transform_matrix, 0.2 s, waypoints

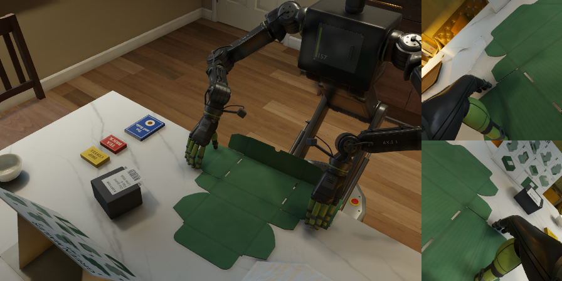R 559 -214 765, -2 0 -100, 100 7 -2, 96, tips 15 -13 123, 21 106 124, 4 109 125, -13 107 122, -28 103 103. L 539 204 766, -3 0 -100, -100 -5 3, 96, tips 15 12 123, 21 -104 125, 4 -107 125, -13 -107 121, -28 -104 102. Base. Camera 1386 457 1713, -61 -48 -64, -62 78 1
right matrix: -0.072 0.997 -0.019 0.559 0.997 0.072 -0.005 -0.214 -0.003 -0.019 -1.000 0.765; gripper: 0.096; thumb: 0.015 -0.013 0.123; index: 0.021 0.106 0.124; middle: 0.004 0.109 0.125; ring: -0.013 0.107 0.122; little: -0.028 0.103 0.103
left matrix: 0.053 -0.998 -0.033 0.539 -0.999 -0.053 0.000 0.204 -0.002 0.033 -0.999 0.766; gripper: 0.096; thumb: 0.015 0.012 0.123; index: 0.021 -0.104 0.125; middle: 0.004 -0.107 0.125; ring: -0.013 -0.107 0.121; little: -0.028 -0.104 0.102
base: 0.000 0.000 0.000

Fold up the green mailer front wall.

right matrix: -0.054 0.998 -0.032 0.547 0.999 0.054 -0.005 -0.215 -0.003 -0.033 -0.999 0.764; middle: 0.004 0.106 0.125; ring: -0.012 0.107 0.122; little: -0.028 0.104 0.102
left matrix: 0.036 -0.999 -0.034 0.535 -0.999 -0.036 0.000 0.203 -0.001 0.033 -0.999 0.764; index: 0.021 -0.105 0.124; middle: 0.004 -0.106 0.125
base: 0.000 0.000 -0.001
